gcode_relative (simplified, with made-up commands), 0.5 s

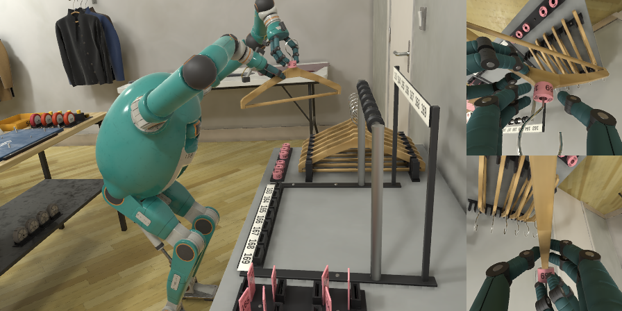R 500 37 307, 63 53 -57, -63 78 3, 6, tips 0 -11 144, 12 12 146, -12 11 146. L 534 76 356, 41 -34 -84, 60 80 -4, 40, tips 0 29 146, 12 -28 147, -12 -28 147. Base. Camera 752 -1446 547, -28 90 -33, 96 26 -10

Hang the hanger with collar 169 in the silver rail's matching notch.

T1 G91 G1 X-12.8 Y-20.9 Z-4.4 A0.2 B-0.9 C-13.7 S0.0
T2 G91 G1 X-27.8 Y25.8 Z6.2 A0.0 B-0.1 C-0.5 S41.7
